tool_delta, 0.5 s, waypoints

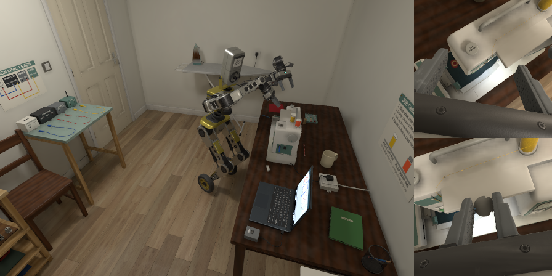R 476 726 1457, 65 72 -24, -35 0 -94, 24. L 571 663 1594, 30 77 -57, -88 0 -47, 84. Base. Camera 1090, -1 57 82, 100 3 0

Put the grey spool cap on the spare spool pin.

R595596538486500513476 L500500500 B500500500
